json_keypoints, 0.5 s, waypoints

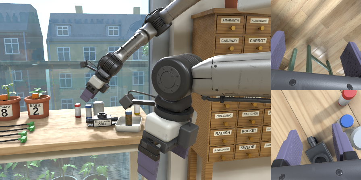R 435 -584 125, 49 -39 -78, -61 -79 2, 52. L 446 5 112, 2 -20 -98, -94 -33 5, 94. Base. Camera 680 338 331, -45 -87 -19, -89 46 -1
{"right": {"points": [376.8, -536.9, 218.7, 457.3, -555.5, 124.5, 413.6, -612.3, 125.7]}, "left": {"points": [443.1, 29.0, 229.6, 391.8, -13.9, 114.8, 499.4, 23.4, 109.5]}, "base": [0.0, 0.0, 0.000]}

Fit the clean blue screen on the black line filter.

{"right": {"points": [360.3, -619.9, 244.6, 419.6, -604.3, 135.4, 393.2, -670.9, 135.1]}, "left": {"points": [443.1, 28.9, 229.5, 391.8, -14.0, 114.7, 499.4, 23.3, 109.3]}}
